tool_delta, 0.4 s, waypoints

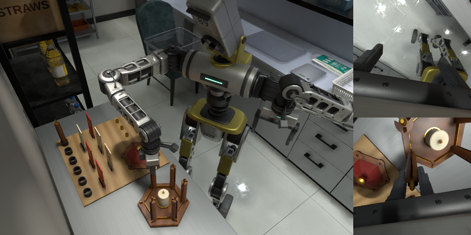R -71 838 590, 0 100 0, 17 0 -99, 23. L 349 656 612, 0 100 0, -88 0 48, 110. Base. Camera 1010, 2 69 72, 100 -3 0

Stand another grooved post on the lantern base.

R500500518500500500477 L500500500 B500500500
